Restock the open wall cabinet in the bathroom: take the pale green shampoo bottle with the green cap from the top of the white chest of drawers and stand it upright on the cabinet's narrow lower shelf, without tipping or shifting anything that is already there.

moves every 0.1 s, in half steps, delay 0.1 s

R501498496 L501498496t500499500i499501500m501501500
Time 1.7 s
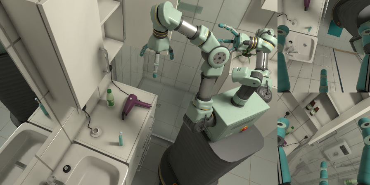C553 R602657454401507515511460591142t500418647i571541647m429541647e695681498 L524659416500600500592500539142t500582647i571459647m429459647e583637406

L496504499502504500500t500491500i492505500m508505500
L492512503506508499500t500488500i490506500m510506500
L481526508512516500500t500489500i490506500m510505500
L472536513518522500500t500492500i491505500m509505500
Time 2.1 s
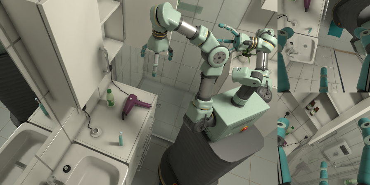C553 R603656454401507515511460591142t500418647i571541647m429541647e695681498 L523660417500600501593499537128t500572647i563464647m437464647e583637407

L461546517524526503500t500494500i496502500m504502500
L455554520528530506500t500495500i496502500m504502500
L453562520529534508500t500501500m501501500e482514532
L453568522529538512500t500496501i485508500m515509500e482514528
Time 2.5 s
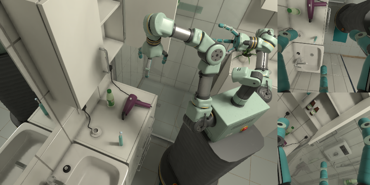C553 R602657454401507515511460591142t500418647i571541647m429541647e695681498 L517668421500599514597496522114t500564647i556467647m444467647e581639412

L455574522526540513500t500500499i498501500m502501500e484514528
L455576524526540517500t500492500i491505500m509505500e484514528
L457578525523538521500t500500499i506497499m494497499e486514530
L459580523523538525500
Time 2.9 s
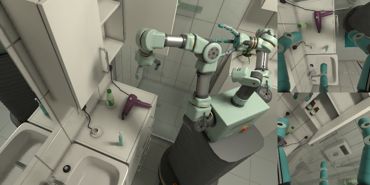C553 R602656454401507515510460591142t500418647i571541647m429541647e695681498 L510680425498596529600502500100t500561647i549472647m451472647e579641416

L463580521519538529500t500502500i506497500
L465580522516538530500
L467580522514536532500m499499500
L469580520512536534500e489514523
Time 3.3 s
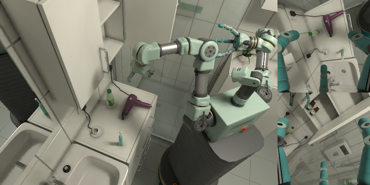C553 R602657454401507515510460591142t500418647i571541647m429541647e695681498 L503693430492591540596518480109t500563647i554469647m446469646e577643420

L471580519510536536500e490512519
L473578519508536535500
L476576517505534537500
L476576517503534537500
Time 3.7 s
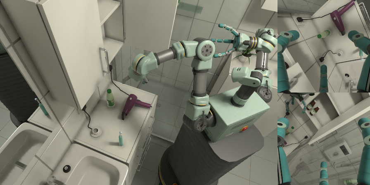C553 R602657454401507515510460591142t500418647i571541647m429541647e695681498 L498706434484586548585537463109t500562647i554469647m445469646e575645423

L476574517501532538500
L476574515501532538500e476514517
L478570515499532538500e472512513
L478568513497534538500
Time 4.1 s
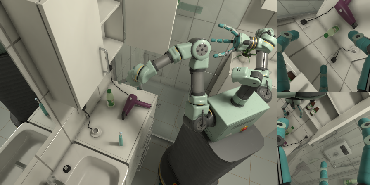C553 R602657454401507515511460591142t500418647i571541647m429541647e695681498 L494719437476581553567553449109t500562647i554469647m445469646e572647426

L478564511495532538500
L479562509495532536500
L479560509495530536500
L479558509493530535500
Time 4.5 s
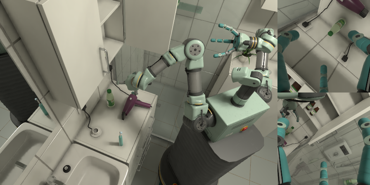C553 R602656454401507515511460591142t500418647i571541647m429541647e695681498 L490729439469577556545564437109t500562647i554469647m445469646e566649427

L477556509493530535500e450522514
L477554509494532533500e446524511
L477552507494532533500e444526509
L479552507492532533500e444532513
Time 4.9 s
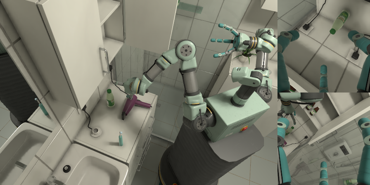C553 R602657454401507515510460591142t500418647i571541647m429541647e695681498 L486739442465573559521568429109t500562647i554469647m445469646e558652429

L477552505492530533500
L477550505492532533500
L477550505492532533500
L477550505491534535500
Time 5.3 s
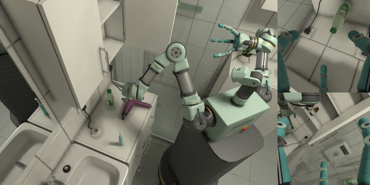C553 R602656454401507515510460591142t500418647i571541647m429541647e695681498 L482747443463569562496566425109t500563647i554469647m445469646e549657430

L477550505491534535500
L475550503491536535500
L476550501491536535500e436546500
L476550501491536535500e436546494
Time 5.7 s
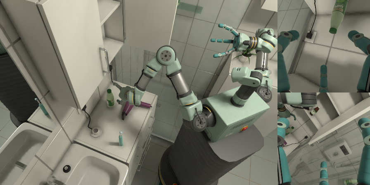C553 R602657454401507515510460591142t500418647i571541647m429541647e695681498 L478756444463565566469559425109t500563647i554469647m445469646e539663432

L476550499491536535500e438546494
L478548499490536533500e440550492
L476548497490538533500
L478546499492538533500
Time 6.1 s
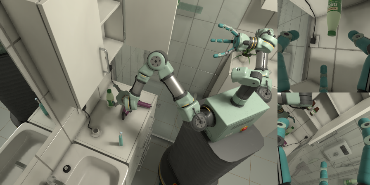C553 R602656454401507515510460591142t500418647i571541647m429541647e695681498 L474764445465561571444547431109t500563647i554469647m445469646e528671430

L478546497492538533500
L478544495492538533500
L478544495492538531500
L479544493492540531500
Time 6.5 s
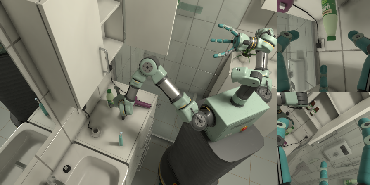C553 R602657454401507515510460591142t500418647i571541647m429541647e695681498 L470772445469559575424532444109t500563647i554469647m445469646e519678428

L478542495492540531500
L478544495492540531500
L478540495492538529500e461544477
L481536493494534528500
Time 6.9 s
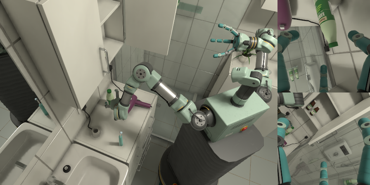C553 R602657454401507515510460591142t500418647i571541647m429541647e695681498 L467779444477558578409515462109t500562647i554469647m445469646e512686424

L485528494495528524500
L489522495495522520500
L495514495496516514500
L498506498
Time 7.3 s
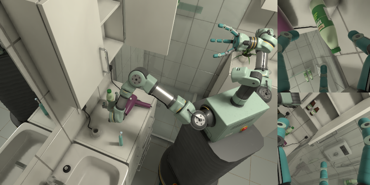C553 R602657454401507515510460591142t500418647i571541647m429541647e695681498 L464784444482557580403502476109t500563647i554469647m445469646e506692420

hold
hold
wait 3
L504494499
L506494497
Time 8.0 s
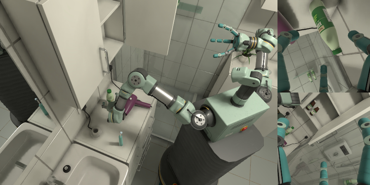C553 R602657454401507515510460591142t500418647i571541647m429541647e695681498 L463785444483558580402500479109t500563647i554469647m445469646e505693420

hold
L504494499
hold
hold
hold
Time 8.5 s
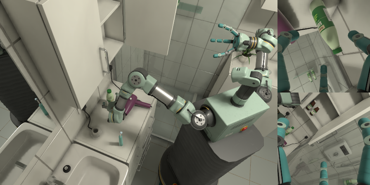C553 R602657454401507515510460591142t500418647i571541647m429541647e695681498 L464785444483558580402500479109t500563647i554469647m445469646e506693420

L498506514502500500500
L494518533506500501500
L487532555508500501500e508560545
L483540568510500501500e519586569
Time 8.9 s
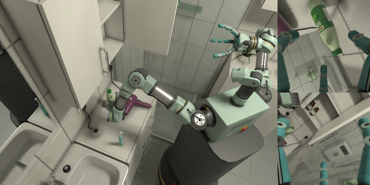C553 R602656453401507515510459591142t500418647i571541647m429541647e695681498 L463786446483556581402500479109t500563647i554469647m445469646e506694421

L482546576510500503500e533602585
R504498501 L484548581510500503500e541614586
L486548579e546616579
L486546575506500501500t500495500i497502500m504502501e549616571
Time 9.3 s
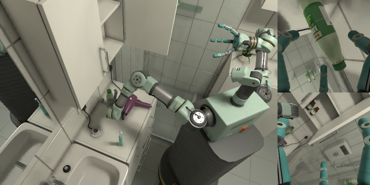C553 R602657454401507515510460591142t500418647i571541647m429541647e695681498 L459794459482552584402500479109t500562647i554469647m445469646e509708432

L487544571506498501500t500488500i490505500m511506501e549618557
L485544567506498503500i490505500m511506500e549612545
L486536559506498503500t500492500i490505500m509506500e539596529
L488528545t500496500i492505500m503502500e526568515
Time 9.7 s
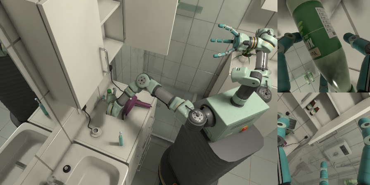C553 R602657454401507515510460591142t500418647i571541647m429541647e695681498 L456802470482550585402500479089t500552647i546473647m455474647e517727442

L494516528t500497500i496503500m504503500
L498506512502500500500t500496500i496503500m504502500
Lt500500499i493504499m508504499
Lt500489498i480511495m520512495
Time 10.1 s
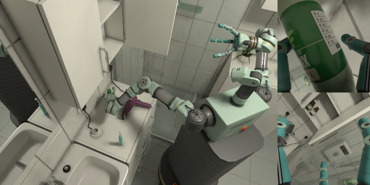C553 R602657454401507515510460591142t500418647i571541647m429541647e695681498 L455805475482548586402500479078t500548647i540477647m459477647e520735444

Lt500495499i495503499m505503499
Lt500498501i505497501m496498501
Lt500496501i499501502m501500502
Lt500489501i491505501m509505501
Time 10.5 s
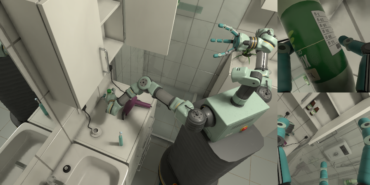C553 R602657454401507515510460591142t500418647i571541647m429541647e695681498 L455805475482548586402500479065t500543646i534480646m466480646e520735443

Lt500488500i490506500m510506500
Lt500488500i490507500m510506500
Lt500487500i490507500m510506500
Lt500488500i490507500m510506500
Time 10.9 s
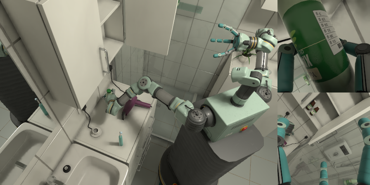C553 R602657454401507515510460591142t500418647i571541647m429541647e695681498 L455805475482548586402501479040t500529647i524485647m476487647e520735443

Lt500487500i489507500m511506500
Lt500499499i491506499
Lt500489494i485511491m512507492
Lt500478487i473519479m523513482
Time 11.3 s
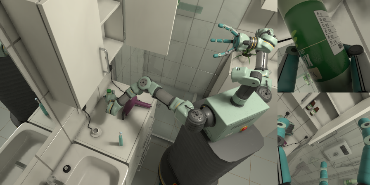C553 R602657454401507515510460591142t500418647i571541647m429541647e695681498 L455805475482548586402501479021t500521647i516488648m488493647e520735443

Lt500470482i468522470m529517472
Lt500475484i476519477m520512482
Lt500476485i481520482m512505493e509514505
L502496496t500479487i486519486m500499505e523540511
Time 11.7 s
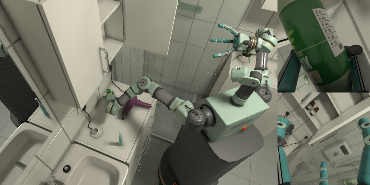C553 R602657454401507515510460591142t500418647i571541647m429541647e695681498 L455805476482548586402501479002t500511641i499493638m507505629e520735443

Li486520485m500498506e536564515
Lt500479486i486521483m499499505e541582511
Le542586505
Lt500481487i485522481m497499506e540588499
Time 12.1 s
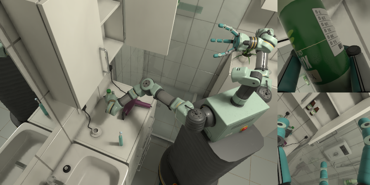C553 R602657454401507515510460591142t500418647i571541647m429541647e695681498 L455805475482548586402501479001t500509641i500492639m508504630e524743445

Le537584493
Li486524480m495498507e534584486
Lm494497509e527582477
Li487524481m493496510e526578473
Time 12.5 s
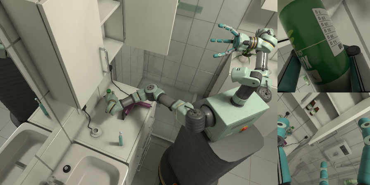C553 R602657454401507515510460591142t500418647i571541647m429541647e695681498 L455805475482548586402500479001t500509641i500492639m508504630e530757444

L504492499m491496511e521564475
L506478497i487525481m490495511e516538486
L512456498m489494512
L517424496500498502500i488525481m488493513
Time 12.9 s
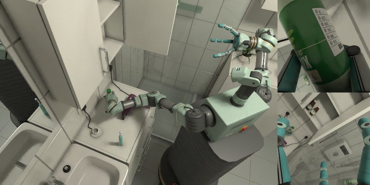C553 R602657454401507515510460591142t500418647i571541647m429541647e695681498 L455804475482548586402501479001t500509641i500493639m508504631e534768440

L527398493498494502500m487493514
L535376494498490500500i488526480m485492514
L543364495496486499500
L549358498496482499500t500480486i488527480m483491515
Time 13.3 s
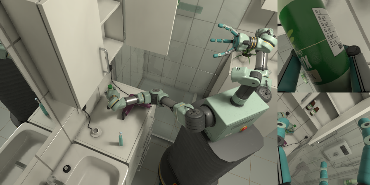C553 R602657454401507515510460591142t500418647i571541647m429541647e695681498 L459789474479549585403500476001t500509641i500492639m508504631e538767444

L555356499494478499500
L556356501494476497500
L558356501494472497500i489528479
L558358501494470497500
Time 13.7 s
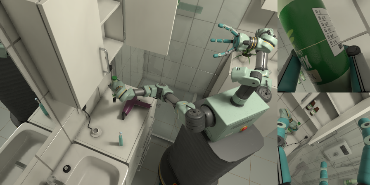C553 R602657454401507515510460591142t500418647i571541647m429541647e695681498 L467767475469552580407500464001t500509641i500493639m508504631e545761451

L560358502496466498500e560434548
L558356503498464500500
L556356505500462500500t501479485
L552354505502462500500
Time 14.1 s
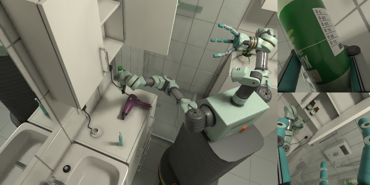C553 R602657454401507515510460591142t500418647i571541647m429541647e695681498 L475745475455553572415500447001t500509641i500493639m508504631e554751459

L546354506504464502500e539442523
L539354507505466505500e524454515
L531354508505468505500e495468505
L523354511507470505500e487458504
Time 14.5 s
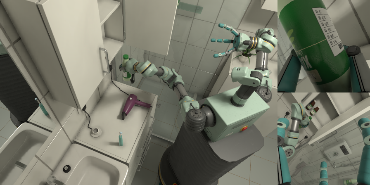C553 R602657454401507515511460591142t500418647i571541647m429541647e695681498 L482723477441551563427500431001t500509641i500493639m508504631e562740463

L512354514507474507500
L502354516507482507500
L492358519505488507500
L484368518
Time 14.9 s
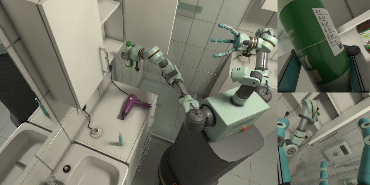C553 R602657454401507515511460591142t500418647i571541647m429541647e695681498 L484700479431546556437501422001t500509641i500493639m508504631e560731464

L480386518
L480412514502498502500
L485438510
hold
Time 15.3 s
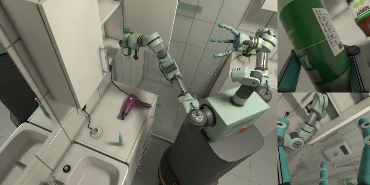C553 R602657454401507515511460591142t500418647i571541647m429541647e695681498 L480682483429545555439501421001t500509641i500493639m508504631e555717463

hold
hold
L502494496
hold
hold
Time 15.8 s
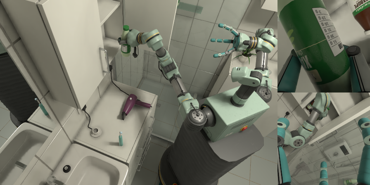C553 R602657454401507515511460591142t500418647i571541647m429541647e695681498 L479680484429544555439501421001t500509641i500493639m508504631e553715462

hold
L501496494
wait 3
L487496506
L469496518
L449498534498500498500
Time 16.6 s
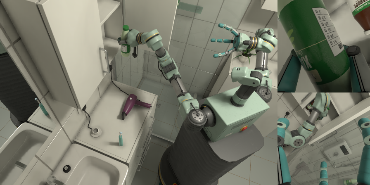C553 R602657454401507515511460591142t500418647i571541647m429541647e695681498 L478680484429544555439501421001t500509641i500493639m508504631e552715462

L434500542
L427500549
L425498551
L429500549
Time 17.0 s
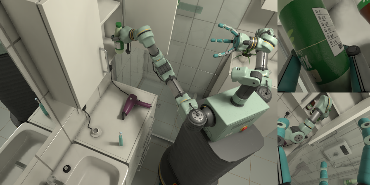C553 R602657454401507515510460591142t500418647i571541647m429541647e695681498 L468680491429545554439501421001t500509641i500493639m508504631e544715459

L436504544
L451508534
L465512524
L482508514
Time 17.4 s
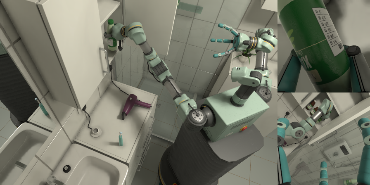C553 R602657454401507515510460591142t500418647i571541647m429541647e695681498 L457682499429545555439501421001t500509641i500493639m508504631e537713456

hold
hold
hold
hold
hold
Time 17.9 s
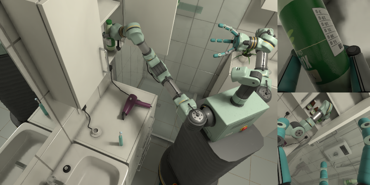C553 R602657454401507515510460591142t500418647i571541647m429541647e695681498 L455683500429544555439501421001t500509641i500493639m508504631e536713455

hold
hold
L504494497
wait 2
L502496496
L502502496
L502508496
L502510496
L504510497
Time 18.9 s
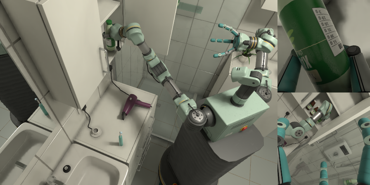C553 R602657454401507515510460591142t500418647i571541647m429541647e695681498 L455684501429544555439501421001t500509641i500493639m508504631e536714455

L504510497
L504512497
L502496496
hold
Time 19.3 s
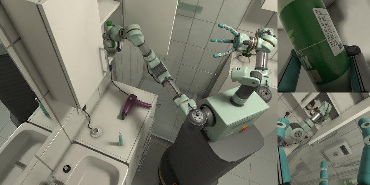C553 R602657454401507515510460591142t500418647i571541647m429541647e695681498 L456685500429544555439501421001t500509641i500493639m508504631e537716456

hold
hold
L502494496
hold
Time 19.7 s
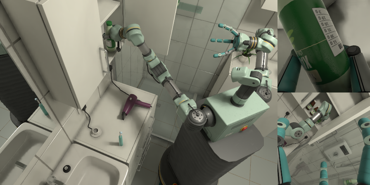C553 R602657454401507515510460591142t500418647i571541647m429541647e695681498 L456685500429545555439501421001t500509641i500493639m508504631e537715456

L502496496500500502500t501482489i489523483m486493513
Lt500493496i494507495m495498505
Lt500501500i501500500m499500500
Lt500502499i502500500m498499500
Lt500503500i503501500m497499501
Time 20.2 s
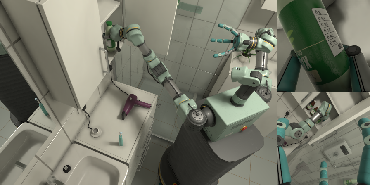C553 R602657454401507515510460591142t500418647i571541647m429541647e695681498 L455685500429544555439501421003t500511641i500490640m507503631e537716456

Lt500503500i504501500m496499501
Lt500511502i515495503m481490510
Lt500522504i530491505m463481514
Lt500533502i536487504m448472512
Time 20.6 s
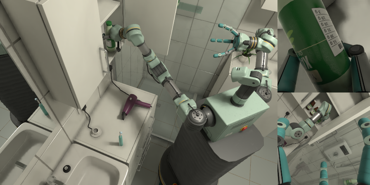C553 R602657454401507515510460591142t500418647i571541647m429541647e695681498 L455685500429544555439501421005t500517642i506488641m503500633e537716456

Lt500531502i531488503m458477506
Lt500520501i522490501m476486502
L505498495t500511502i513494501m490494501
L509498491t500509501i511494500m493496501
